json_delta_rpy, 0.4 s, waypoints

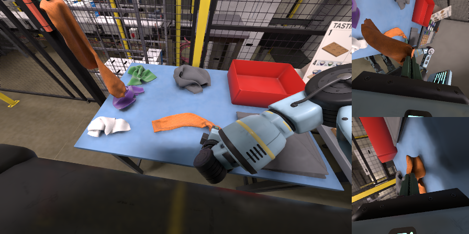R 460 -122 53, 86 -24 -45, -43 12 -89, 2. L 527 374 439, 0 -83 -56, 0 -56 83, 3. Base. Head 8 54. Camera 186 11 500, 57 9 -81, 15 -99 0

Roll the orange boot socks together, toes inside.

{"right": {"position": {"x": -24.7, "y": 5.3, "z": -11.8}, "rotation": {"roll": 3.0, "pitch": 11.1, "yaw": -4.4}, "grip": 0.00}, "left": {"position": {"x": 0.0, "y": 0.1, "z": 0.0}, "grip": 0.00}, "base": {"forward": 0.2, "left": 0.0, "turn_left": 0.0}, "head": {"pan": -0.1, "tilt": 0.0}}
